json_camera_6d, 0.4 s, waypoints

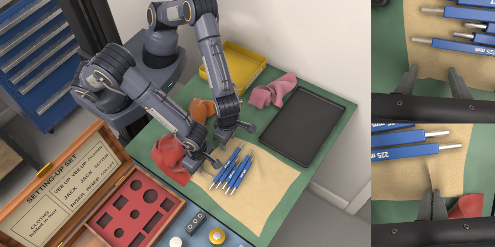R 49 160 1187, 10 55 83, -62 69 -38, 2. L 152 67 1223, 11 55 83, -54 73 -42, 50. Camera 1091, -10 -55 -83
{"right": {"position": [0.049, 0.160, 1.187], "rotation": [0.780, 0.474, -0.409, -0.617, 0.690, -0.378], "gripper": 0.002}, "left": {"position": [0.152, 0.067, 1.223], "rotation": [0.832, 0.407, -0.376, -0.544, 0.729, -0.416], "gripper": 0.050}}

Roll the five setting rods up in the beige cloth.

{"right": {"position": [0.049, 0.160, 1.188], "rotation": [0.780, 0.474, -0.408, -0.617, 0.690, -0.378], "gripper": 0.000}, "left": {"position": [0.145, 0.058, 1.229], "rotation": [0.777, 0.474, -0.414, -0.620, 0.687, -0.379], "gripper": 0.044}}
